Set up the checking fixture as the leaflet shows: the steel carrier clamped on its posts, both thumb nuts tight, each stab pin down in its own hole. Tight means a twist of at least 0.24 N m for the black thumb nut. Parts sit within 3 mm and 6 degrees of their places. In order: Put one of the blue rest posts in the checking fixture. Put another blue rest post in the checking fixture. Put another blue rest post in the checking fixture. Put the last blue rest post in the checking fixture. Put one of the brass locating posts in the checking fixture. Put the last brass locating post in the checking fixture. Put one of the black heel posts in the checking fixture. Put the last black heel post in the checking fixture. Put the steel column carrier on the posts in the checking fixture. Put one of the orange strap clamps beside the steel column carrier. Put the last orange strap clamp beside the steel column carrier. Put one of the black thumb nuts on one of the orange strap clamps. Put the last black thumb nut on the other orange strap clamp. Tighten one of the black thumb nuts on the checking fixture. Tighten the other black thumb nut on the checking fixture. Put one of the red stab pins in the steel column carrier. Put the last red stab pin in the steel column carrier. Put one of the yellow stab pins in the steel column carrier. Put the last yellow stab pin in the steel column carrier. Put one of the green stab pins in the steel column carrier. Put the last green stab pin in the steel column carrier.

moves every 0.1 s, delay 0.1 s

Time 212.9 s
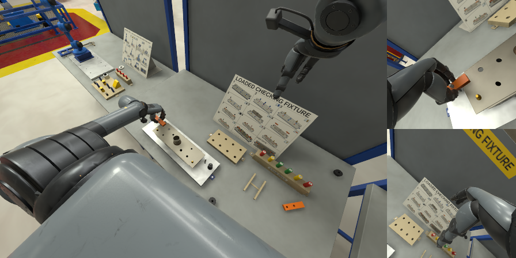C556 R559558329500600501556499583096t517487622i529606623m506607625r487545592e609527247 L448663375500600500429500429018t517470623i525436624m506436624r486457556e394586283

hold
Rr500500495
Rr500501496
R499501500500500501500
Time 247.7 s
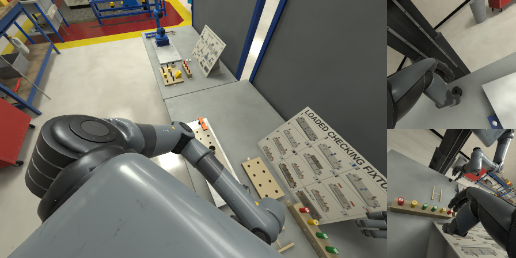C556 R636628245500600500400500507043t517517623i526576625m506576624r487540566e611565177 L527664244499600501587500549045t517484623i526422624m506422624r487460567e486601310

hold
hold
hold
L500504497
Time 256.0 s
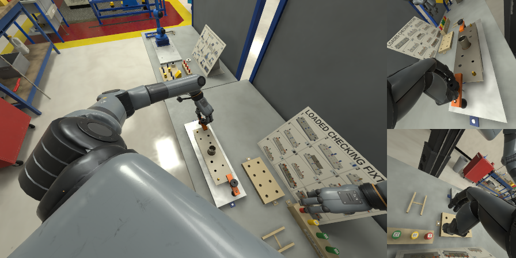C556 R598633261501600500400501504043t517517623i526576625m506576624r487540566e609573178 L513658369500600500424500565024t516473623i526431624m506435623r486457557e436583331

R439508527501498500500
R439508527
R439508527500498501500
R439509526500498501500
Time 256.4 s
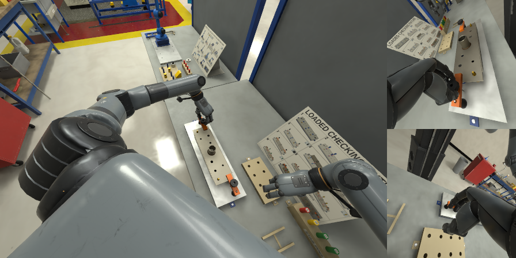C556 R572637273501600500400501501043t517517623i526576625m506576624r487540566e608585189 L513658369500600500424500565024t516473623i526431624m506435623r486457557e436583331

R444512524
R452515520
R467517514501500500500
R482517508
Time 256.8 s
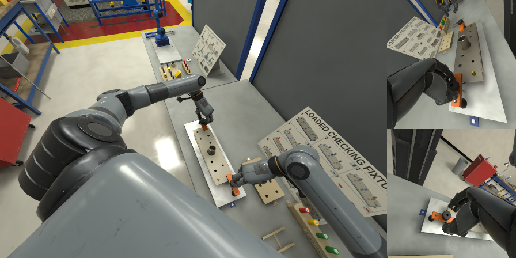C556 R548642283500600499400500499043t517517623i526576625m506576624r487540566e602596204 L513658369500600500424500565023t516473623i526431624m506435623r486457557e436583331

R494512503
R499506501
hold
hold
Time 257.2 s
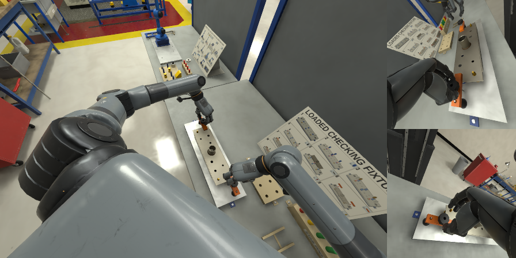C556 R543647285500600500400500499043t517517623i526576625m506576624r487540566e600599207 L513658369500600500424500565023t516473623i526431624m506435623r486457557e436583331

hold
R500505500
R500511500500499500500
R500515500
R500515500
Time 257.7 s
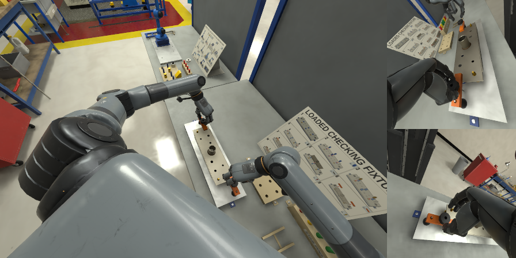C556 R543649285500600500400500499043t517517623i526576625m506576624r487540566e599600207 L513658369500600500424500565023t516473623i526431624m506435623r486457557e436583331

R500514500 Lt504476492i499516495
R499510500
R500506500
hold
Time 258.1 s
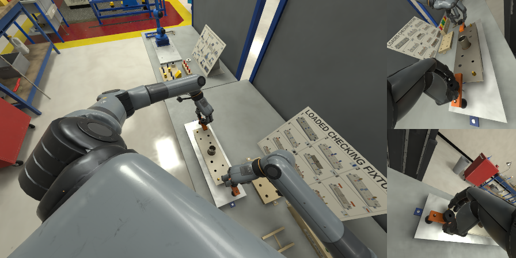C556 R543655285500600500400500498043t517517623i526576625m506576624r487540566e598601207 L513658369500600500424500565023t516473623i526431624m506435623r486457557e436583331

R500500500
hold
Rt500503500i500497500m500497500 Lt505474491i499517495m500509497
R500500500500501500500t500508500i499492500m500492500 L499502500500501500500t505473490m500510496
R500500500500504500500t500512500i499489500m500488500 L499502500500502500500t505472490
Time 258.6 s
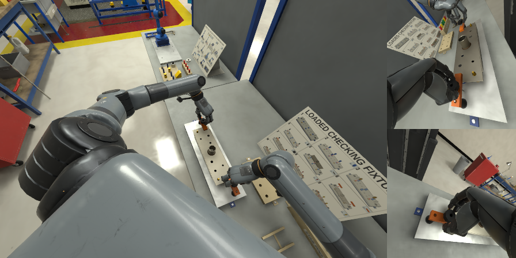C556 R543655285500600500400500499039t517519623i526574625m506574624r487540566e598601207 L513658369500600500424500565023t516473623i526431624m506435623r486457557e436583331

R500500500500509500500i499495500m500495500 L499502500500505500500
R500500500500515500500t500498500i500500499m500495500 L500501500500509500500
R500500500500524500500t501509498i499493498m500495498r500500499 L500502500500515501500
R500500500500534500500t503522494i499487497m500490496r500500497 L499502500500520501500
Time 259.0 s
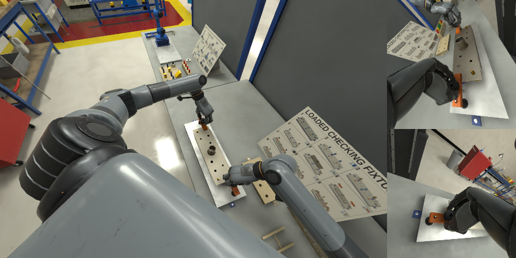C556 R543655285500600500401500516028t516524624i526569625m506567625r487540566e597601203 L513658369501600500431500573023t517472623i526431624m506435623r486457557e438583331

R500500500500543500500t504532488i499483495m500487493e474511457 L499502500500525500500
R500500500500550500500m500487494r500500497 L499501500500529500500
R499499500500553499500t505530489i498482495m500486495r500500497e444520454 L499501500500531501500t504473491
R498499501500554499500r500500497 L499502501500532501500
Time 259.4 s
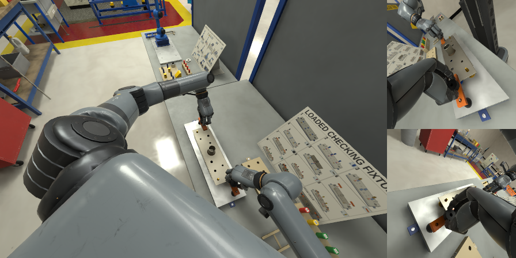C556 R543656285499600499431500573023t516527623i525567625m506566624r487540563e586606186 L513658369501600500463500593023t517473623i526431624m506435623r486457557e447583334

R498499501500554499500t505528490r500500497 L498501501500532500500t504476492i499516495m500508497
R499499501500554499500t505526491i499484495m500488495r500500497 L498501501500532500500t504475491i499517495
R499499501500554499500t504523493i499486496m500490496 L498501501500531501500t504474491m500509497
R499499501500554498500t504520494i499488497m500492497r500501498e417498502 L498501501500531501500t504477492i499516495m500508497
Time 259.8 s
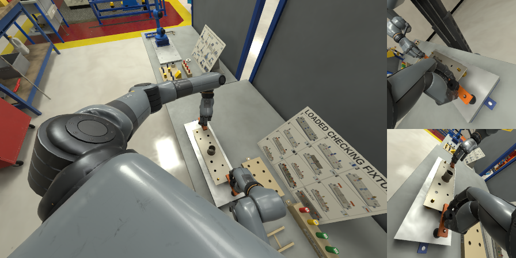C556 R543656285498600500514500599024t516526623i525567625m506565624r487540558e544613172 L513658369501600499515501599023t516472623i526431624m506434624r486457557e462581336

R499499501499554498500t503519495e452501513 L498501502500531501500t504480494i499514496m500507498
R498499501499553499500t503518495i499489497m500493497r500501499e486507523 L499501502501531501500t505479493i499515495m500508497
R499499501500548499500t503517495i499489497r500501499e501511528 L499501502501527501500t505476492i499516495m500510497
R499499501500540499500m500493497r500501499e503511529 L498501502501523500500t505475491i499517495m500510496e503493503
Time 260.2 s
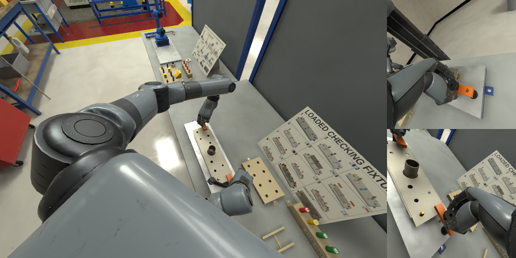C556 R543656285499600500573501568024t517526623i525567625m506565624r487542557e532614177 L513658369500600499553500585024t516472623i526431624m506434624r486457557e467580336

R499499502499529499500t503518495e503509525 L498501502500516500500t505474491i499518495m500511496
R499499502499518499500t503520494i499488497m500492497r500501500 L498501502500510500500e501493503
R499499502499508500500t503521494 Lt505473491
L498501503501501500500
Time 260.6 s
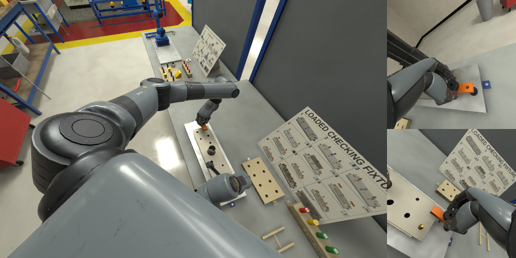C556 R543656285500600500593500537024t516525623i525567625m506565624r486543556e533618187 L513658369500600499570501572023t516472623i526431624m506434624r486457557e468577337

R499499501500500500500 Lt506474491
Rt503518495i499489497m500493497
Rt503515496i499491497m500495498
Lt506475492i499517495m500510497
hold
R499498502t503516496m500494498
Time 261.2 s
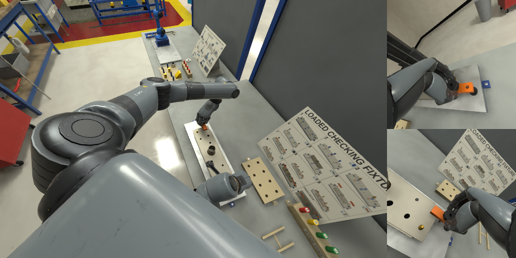C556 R543656285500600500593500536024t517525623i525567625m506565624r486543557e532618187 L513658369500600499570500571023t516472623i526431624m506434624r486457557e468577337

R499498503t503517496i499490498
Rt503518495i499489497m500493497 Lt506476492i499516495
Rt504521494i499488497m500492497 Lm500509496
Rt504523493i499487496m500491496 Lt506477492
hold
R499500501
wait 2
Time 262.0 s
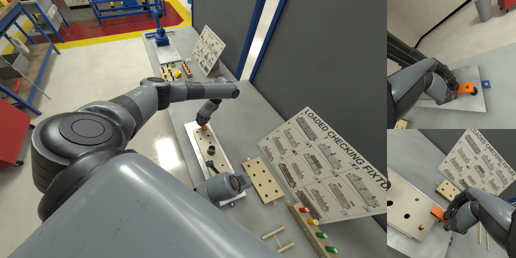C556 R543656285500600500593500536024t516526623i525567625m506565624r486543557e532618187 L513658369500600500570500571023t516472623i526431624m506434624r486457557e468577337

hold
R499499502500498500500t503514496i499492498m500495498e506501501 L498500502500497500500t504486496i499510497m500506498
R499498503500495500500t500502500i500499500m500499500e512502500 L498498502500494500500t501498500i500502500m500501500
R498498503500490500500t500499500i500501500m500501500e515501496 L498497501500489500500t500501500i500499500m500499500
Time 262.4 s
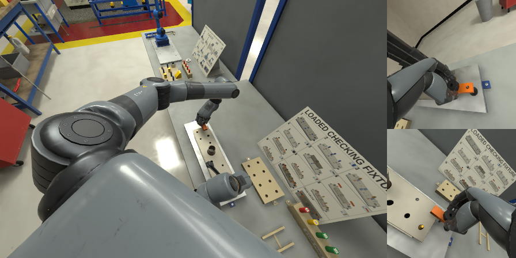C556 R543656285500600500592500538025t516525623i525567625m506565624r486543557e533618187 L513658369500600499569501573024t516473623i526431624m506434624r486457557e468577337

R498498502500484500500t500499500i500502500m500502500 L498497501501485500500i500498500m500498500
R498499501500476501500t500499500i500502500m500502500 L499497500501476500500t501501500i500498500m500498500
R499500500500467501500t500499500i500503500m500502500 L499498500500467499500t501501500i500497500m500498500
R500501499500458500500t501494500i501506500m500507500r500499503e552492481 L500500499500459499500t501506500i501494500m500494500r500501503
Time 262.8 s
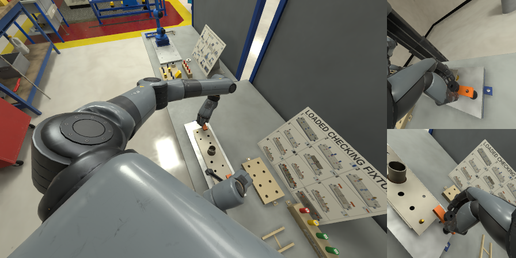C556 R543655286500600500578500563030t516523624i526569625m506569625r486543557e541618183 L513657369500600500546500589030t515476623i526429624m506431624r486457557e466577337

R501500499500451500500t501495500m500507500r500498506 L500500499500453499500t501507500i500496500r500502506
R501500499500448501500t501497500r500497507 L500500500500450499500t501505500i500499500r500502507
R501500500501448501500m500501500r500499506e574475501 L501500500500449499500t501501500r500501506e457503496
R501500500501448501500 L501499500500449499500r500500504
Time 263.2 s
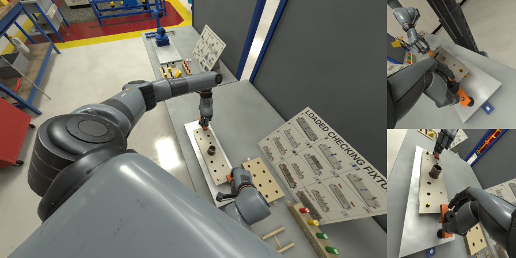C556 R542656286500600500517500599041t517518624i526575625m506576625r487540563e565613177 L512657369499600501480499598041t516482623i526425624m506425624r487460563e455579336

R501500500500448501500r500500502 L501499500500449499500
R501500500500448501500 L500499500499448499500
R501500500500449501500r500500501 L500499500500448498500r500500501e452495485
R502500500499450501500r500500501 L500499500500450498500
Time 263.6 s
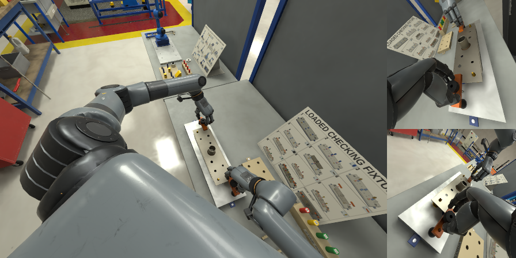C556 R542656286501600501443500582041t517518624i526575625m506575625r487540566e597598187 L512657369498600500419499558040t517481623i526425624m506425624r487459566e435580332

R503500500499450501500e535460555 L499500500500451499500
R502499500499452501500 L500500499500453499500e469501481
R500499500499454501500 L502499498501455498500e476522471
R500499500499454501500 L503498498501455498500e484536464
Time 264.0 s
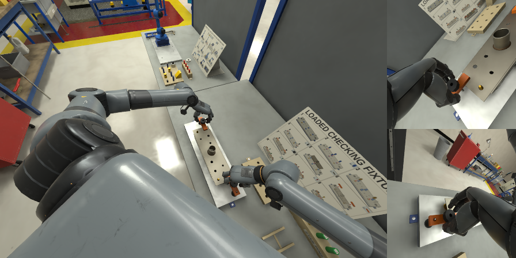C556 R543655285501600501403501525041t517518624i526575625m506575625r487540567e612582208 L512658369498600499400498493040t517481623i526425624m506425624r487460567e420577326

R500499500499453501500 L502497499501454498500
R500500501499451501500 L501498499501453498500
R500500501499449500500 L501499500501451499500
R500499501499448500500 L501499500501449499500
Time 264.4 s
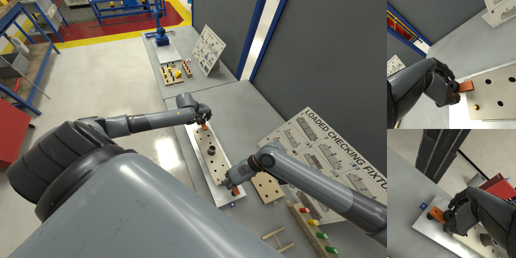C556 R543655286499600501410500456041t517518624i526575625m506575625r487540567e611579228 L512657369499600499426499432040t517481623i526425624m506425624r487460567e417594311

R501499500499448500500 L501498500502449499500
R501500500500450499500 L501499500502452500500
R500500500500456499500e482489536 L501499500501457500500
R500500501500466499500 L501498499501466500500
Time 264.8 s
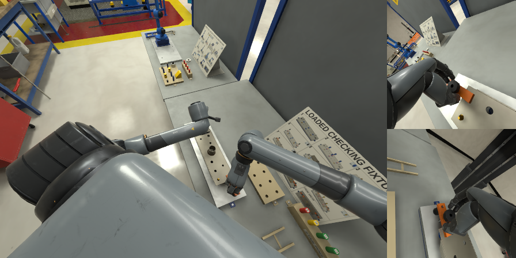C556 R543655285499600501463500407041t517518624i526575625m506575625r487540567e603579245 L513657369500600499488499401040t517481623i526425624m506425624r487460567e430610299

R501500501500477499500 L501499500501477500500
R500500500499487499500 L501499500501487500500
R500499499500494500500 L500499500500494500500
hold
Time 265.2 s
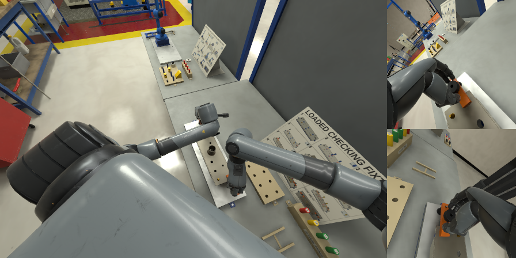C556 R543655286500600500492500400041t517518624i526575625m506575625r487540567e599576253 L513657368500600500518500402040t517481623i526425624m506425624r487460567e440614296

R500500500
hold
R500500500500501499500t500505500i499494500m500494500 Lt500495500i500504500m500505500
R500500500500502499500t500511500i499489500m500489500 L500500500500502500500t500490500i499510500m500510500
R499500500500505500500t500504499i500498499m500498499 L500500500500506500500t500497500i500501500m500501500
